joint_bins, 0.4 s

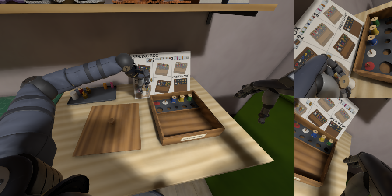R joints -22 130 32 118 105 -44 33, 494 -225 1036, 0 0 -100, 94 34 0, 96, tips 15 -12 123, 21 106 124, 4 106 125, -13 107 122, -28 104 102. L joints 87 54 -79 105 70 -68 36, 582 212 935, 0 0 -100, -96 29 0, 14, tips 15 -27 124, 15 -65 125, 7 -45 62, -10 -42 56, -22 -42 51. Torso joints 590. Base. Head 20 42. Camera 129 28 1308, 70 25 -67, 34 -94 0

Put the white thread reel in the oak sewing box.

128 128 128 128 128 128 128 255 128 128 128 128 128 128 128 128 128 128 128 128 128 128 128 126 83 130 93 131 134 104 0 128 128 128 128 128 128 128 128 128 128 128 128 128 128 128 128 128 128 128 128 128
